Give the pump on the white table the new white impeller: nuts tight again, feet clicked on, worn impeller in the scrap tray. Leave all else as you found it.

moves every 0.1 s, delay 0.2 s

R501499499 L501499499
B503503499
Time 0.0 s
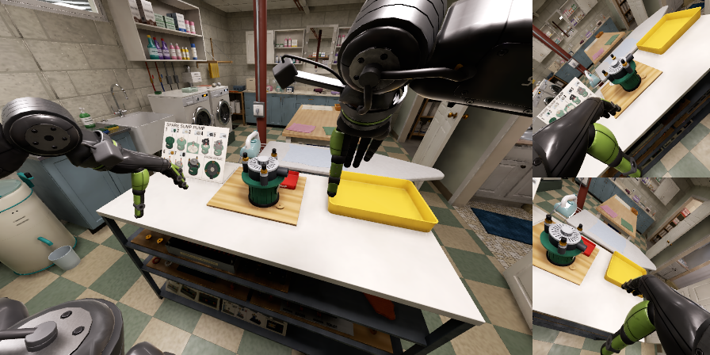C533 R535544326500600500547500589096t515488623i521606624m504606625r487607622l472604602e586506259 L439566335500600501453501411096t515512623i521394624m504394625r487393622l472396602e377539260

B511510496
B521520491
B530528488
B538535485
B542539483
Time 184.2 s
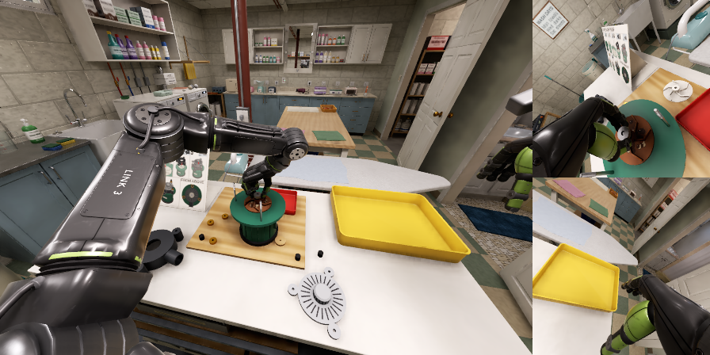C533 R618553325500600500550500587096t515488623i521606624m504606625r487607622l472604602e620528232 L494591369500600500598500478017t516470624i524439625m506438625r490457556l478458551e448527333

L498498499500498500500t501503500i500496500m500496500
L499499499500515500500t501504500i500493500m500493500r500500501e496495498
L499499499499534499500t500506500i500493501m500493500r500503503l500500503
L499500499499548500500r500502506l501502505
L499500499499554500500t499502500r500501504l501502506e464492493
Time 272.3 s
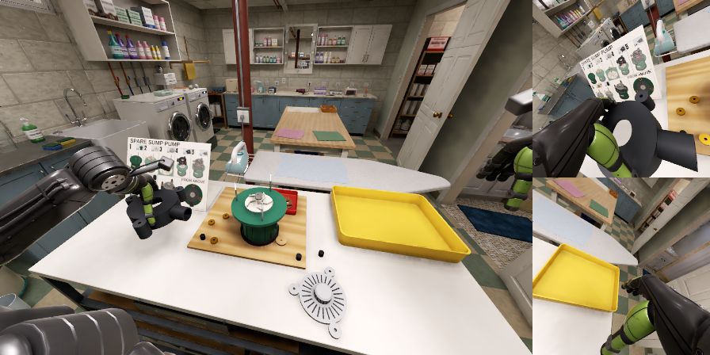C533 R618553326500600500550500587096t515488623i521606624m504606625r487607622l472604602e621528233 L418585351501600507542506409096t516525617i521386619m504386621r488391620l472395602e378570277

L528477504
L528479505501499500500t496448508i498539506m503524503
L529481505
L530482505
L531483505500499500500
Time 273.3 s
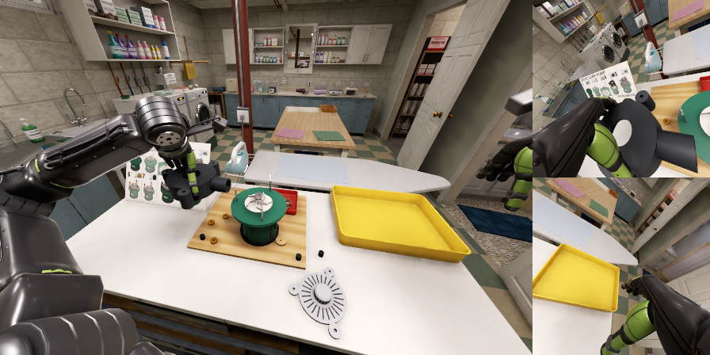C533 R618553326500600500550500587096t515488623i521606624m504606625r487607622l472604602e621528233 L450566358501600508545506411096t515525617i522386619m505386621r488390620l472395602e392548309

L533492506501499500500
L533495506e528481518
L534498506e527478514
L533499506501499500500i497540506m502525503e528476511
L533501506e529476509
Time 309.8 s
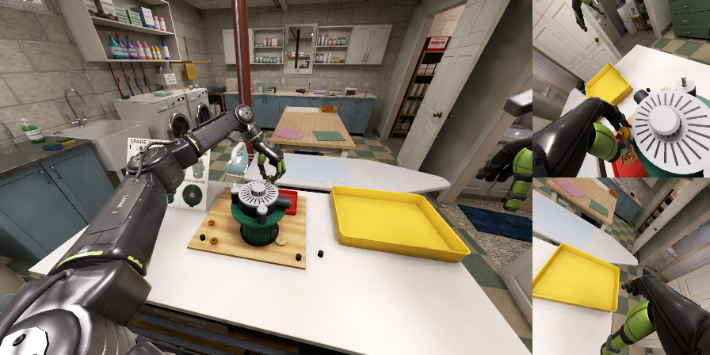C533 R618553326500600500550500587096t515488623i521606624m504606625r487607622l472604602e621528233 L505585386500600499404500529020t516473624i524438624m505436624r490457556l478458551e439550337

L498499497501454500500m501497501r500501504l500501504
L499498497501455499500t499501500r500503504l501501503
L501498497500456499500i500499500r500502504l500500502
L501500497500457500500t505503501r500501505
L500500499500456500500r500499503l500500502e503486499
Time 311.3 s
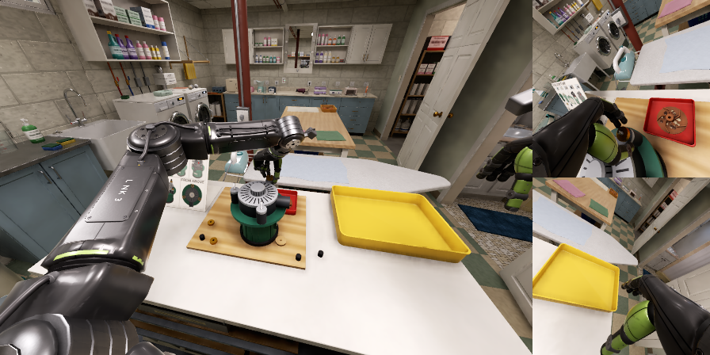C533 R618553325500600500550500587096t515488623i521606624m504606625r487607622l472604602e621528233 L505585386501600500562499422034t517478624i524430625m506429625r490460566l478461559e448536336

L499496498501458501500t499488500i500512500m500512500e545504493
L499498496500473500500m500512500e529507496
L498500497500491500500t500498499i499501499m500502499e511501497
L498501498500508500500t501493497i498501498m499503497r500500499l501499499
L498501498500526500500t502485495i498505498m499506496r500500497l501500497e479487500
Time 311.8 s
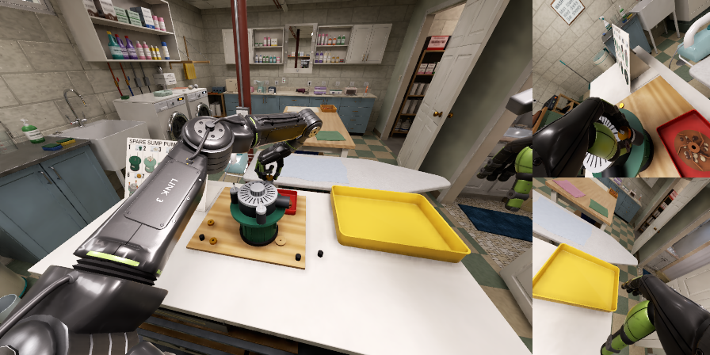C533 R618553325500600500550500587096t515488623i521606624m504606625r487607622l472604602e620528233 L504585385500600500600500493019t515471625i525438626m507436627r490460566l478461560e471534333

L498500498499543500500t502480494i499509498m499509497l501500497
L498500498499551500500t500482494m500508497r500500497l501500497
L498501499499552500500t499481494i499510497m500509497r500500497l501500497
L498501499499552500500
L499502499499553500500r500500497l500500498
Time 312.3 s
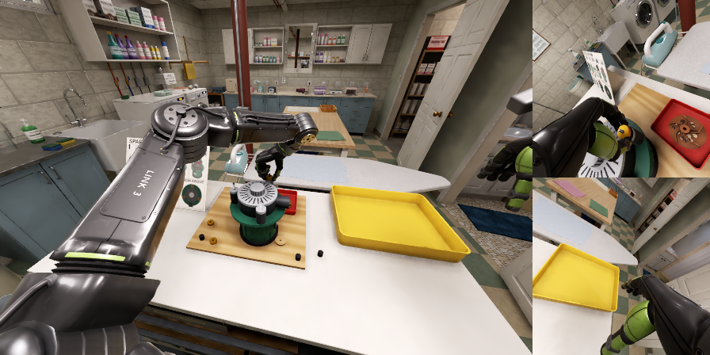C533 R618553325500600500550500587096t515488623i521606624m504606625r487607622l472604602e620528232 L504585385500600500581500441017t517469624i524437625m506437625r490460563l479461557e457527333

L499502498499553499500t499482494l500500498e451509495
L499502498499553499500t499482494r500499497
L499502498499551500500m500510496l500499498
L500502498499548500500e470517495
L500503498499545499500
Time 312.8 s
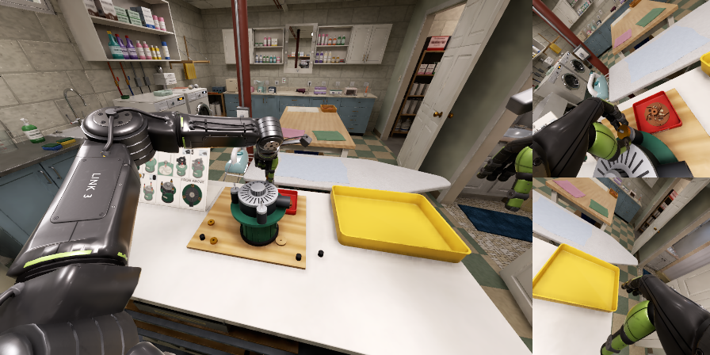C533 R618552325500600500550500587096t515488623i521606624m504606625r487607622l472604602e621528233 L505584385500600500495500400016t516468624i524437625m506436625r490460559l479461553e431529331

L500502498499543499500t501483494r500499499l500499499
L500502498499541500500
L501502498500542500500e503522507
L501502498500543500500r499499499l500499500e512531512
L501501498499545500500e523534515
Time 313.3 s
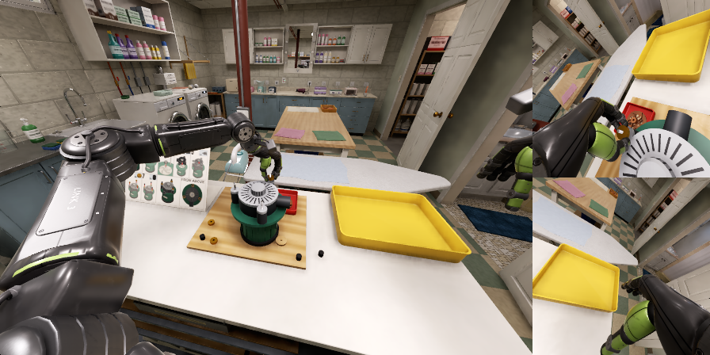C533 R618552325500600500550500587096t515488623i521606624m504606625r487607622l472604602e621528233 L505584385500600500427500431016t514468623i524438625m506436625r490459557l478459551e421538329

L501501498498549500500
L501501498499545500500t501489497i499504499m500506498
L501501497499533500500t500499500i500501500m500501500
L501500497499519500500t500501500i500498500m500497500r501500500
L501500497499508500500t500503500i500496500m500495500
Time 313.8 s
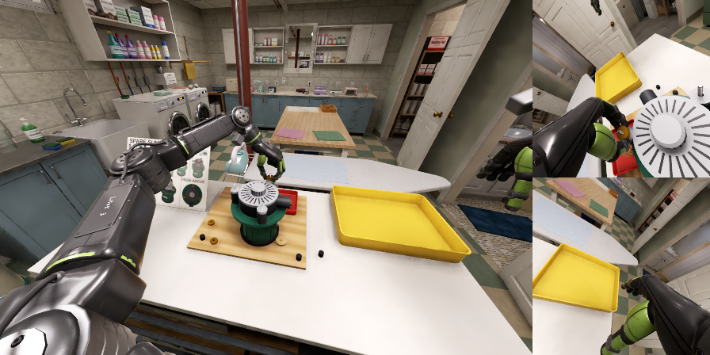C533 R618553325500600500550500587096t515488623i521606624m504606625r487607622l472604602e621528232 L504585385500600500401500516017t514470624i524439625m506437625r490458556l478458551e434550336

L500500498t500504499i500492500m500493500r500501502l500501501
Lt501504500r500501504l501502505
Lt501504500i500495500l500501504
Lt501502501i500498501r500501506l501502504
Ll501502503
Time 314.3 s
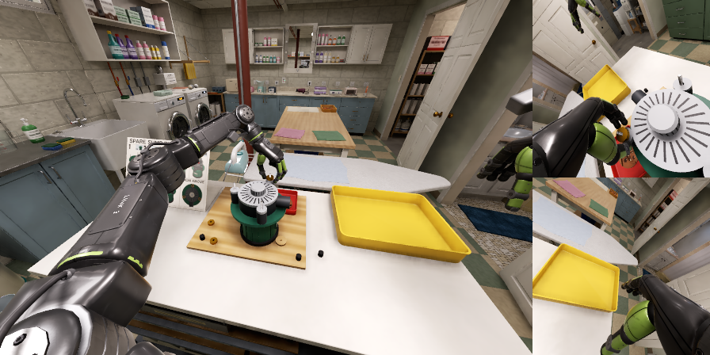C533 R618553325500600500550500587096t515488623i521606624m504606625r487607622l472604602e621528233 L504585385500600500406500533030t514476624i524432625m506430625r490459558l478459553e439551337

L500499499r500501505l501501503
Lr500500502
L500498499r500500502
Ll500500501
hold
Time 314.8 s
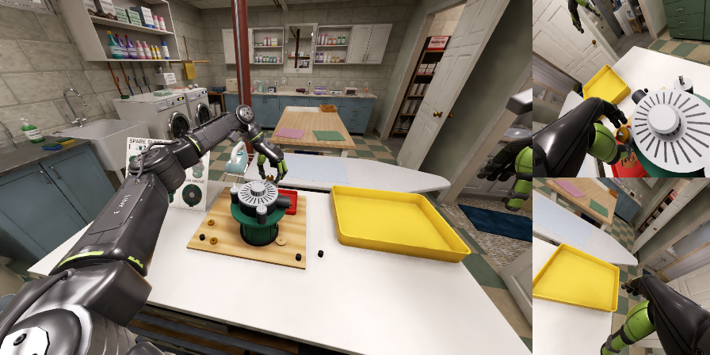C533 R618553325500600500550500587096t515488623i521606624m504606625r487607622l472604602e621528232 L505585385500600499406500533033t515478625i524430626m506429625r490460565l479461558e439551337

L500499499501499500500
L500499498500493500500
L499499498500485500500
L499500499500471500500e472497493
L499500499501458500500
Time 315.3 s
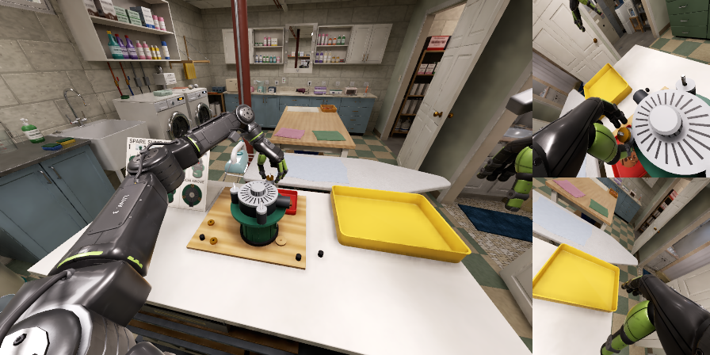C533 R618553325500600500550500587096t515488623i521606624m504606625r487607622l472604602e621528232 L505585385500600500404500529033t515478625i524430626m506429625r490460566l479461559e438551337

L499499498501454500500
L500499497500455499500
L501500496500456499500t505501500
L500500496500457500500t508503501
L500500496500456500500t509505501
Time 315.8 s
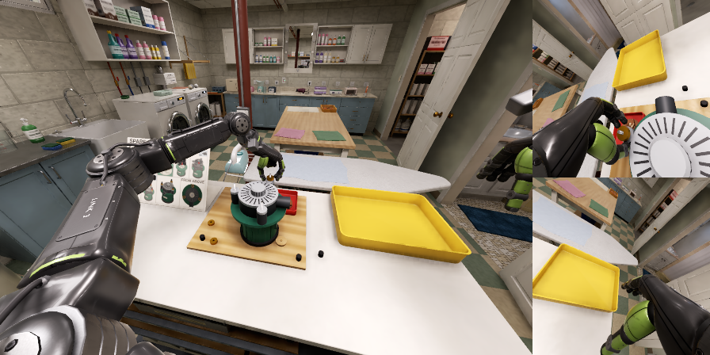C533 R618553325500600500550500587096t515488623i521606624m504606625r487607622l472604602e621528232 L505585385499600500406499466031t510475624i524430626m506429625r490460566l479461559e422548332

L500501498501452501500
L501501500501449501500t503503500
L501500500501448501500e536487510
L500500500501447501500
L499499500501447501500t501500501e547490509
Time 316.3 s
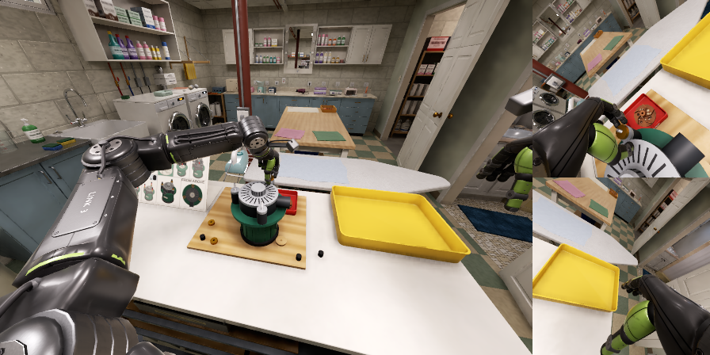C533 R618553326500600500550500587096t515488623i521606624m504606625r487607622l472604602e621528233 L505585385501600499474499403034t517478624i524430626m506429625r490460566l479461559e426543333

L499499499501447501500t500499501
L500499499501447502500t499499501e553492503
L499499498500447502500t498498500e556484497
L499497498500447501500t498499499e556481491
L499495499501450500500t498491499i500507499m501505500e555491491
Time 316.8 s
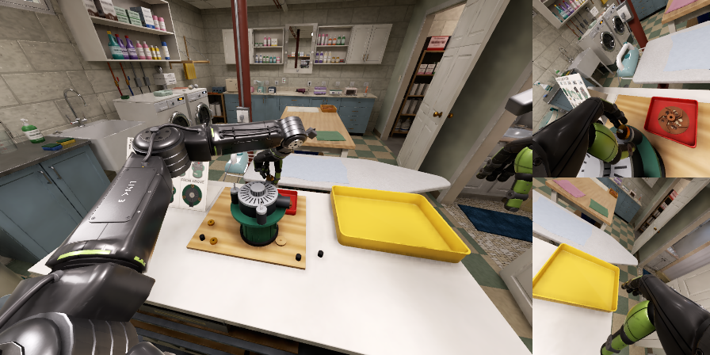C533 R618553325500600500550500587096t515488623i521606624m504606625r487607622l472604602e621528233 L505586385501600500567499426034t517479625i524430626m506429625r490460566l479461559e450537336

L499495499501463500500t499487500i500512500m501511501e542502494
L499498499501479500500i500506500m500511500e525507497
L499500499500497500500t500496500i499499500m500505500
L499501498500513500500t502493497i498505498m500503498r500500499
L498501499499531500500t502485494i498511497m500506496r500500497l500499498
